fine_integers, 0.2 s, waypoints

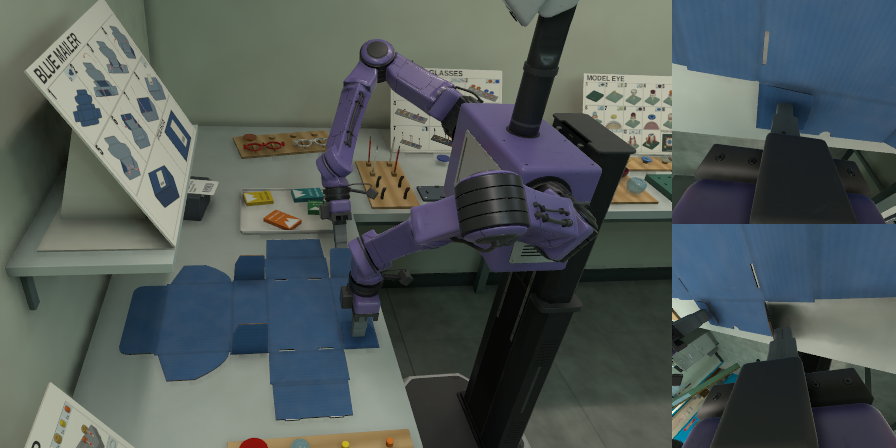R 389 -96 869, -7 49 -87, -1 -87 -49, 0. L 391 158 840, 0 -5 -100, -1 -100 5, 0. Base. Camera 627 987 1661, -17 -82 -54, -99 15 8
38898,-9645,86907,-26320,-79,1006,0,39088,15779,84002,30962,-148,77,0,0,0,0

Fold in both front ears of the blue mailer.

38899,-6595,87677,-26446,204,-53,500,39120,15746,83400,30915,-157,31,4,0,0,0
